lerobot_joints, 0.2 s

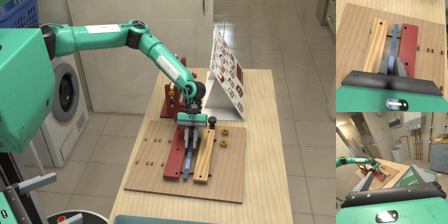R joints -5 47 51 125 -68 75 -20, 430 -427 446, 69 71 -16, 70 -70 -11, 110. L joints 73 44 -96 87 -68 52 -65, 616 163 67, -3 -57 -82, -100 6 0, 20. Torso joints 707. Base. Camera 737 -846 984, -15 79 -60, 99 14 -7
{"right_j1.pos": -5.0, "right_j2.pos": 47.1, "right_j3.pos": 51.0, "right_j4.pos": 125.5, "right_j5.pos": -67.9, "right_j6.pos": 74.5, "right_j7.pos": -19.7, "right_grip.pos": 100, "left_j1.pos": 73.3, "left_j2.pos": 44.2, "left_j3.pos": -96.1, "left_j4.pos": 86.6, "left_j5.pos": -68.5, "left_j6.pos": 51.8, "left_j7.pos": -64.7, "left_grip.pos": 18, "t1.pos": 707.3, "forward.pos": 0.0, "left.pos": 0.0, "turn_left.pos": 0.0}

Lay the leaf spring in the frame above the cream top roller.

{"right_j1.pos": -5.1, "right_j2.pos": 46.9, "right_j3.pos": 51.0, "right_j4.pos": 125.5, "right_j5.pos": -67.9, "right_j6.pos": 74.6, "right_j7.pos": -19.9, "right_grip.pos": 100, "left_j1.pos": 71.9, "left_j2.pos": 43.8, "left_j3.pos": -96.0, "left_j4.pos": 85.7, "left_j5.pos": -69.0, "left_j6.pos": 51.0, "left_j7.pos": -65.5, "left_grip.pos": 18, "t1.pos": 708.4, "forward.pos": 0.0, "left.pos": -0.2, "turn_left.pos": 0.0}
